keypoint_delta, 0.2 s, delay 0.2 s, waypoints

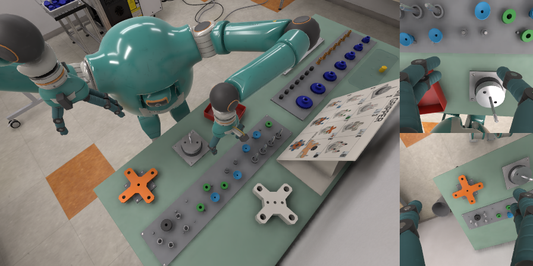R -305 426 292, 0 100 0, 92 0 40, 126, tips 0 -75 146, 12 74 147, -12 74 147. L 58 619 317, 8 100 0, -76 6 -65, 81, tips 0 54 146, 12 -45 147, -12 -45 147. Base. Camera 756, -4 87 50, 100 5 0

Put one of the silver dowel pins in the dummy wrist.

R500500500 L535564482539500516481500492t500486500i500518500m500518500 B500500500
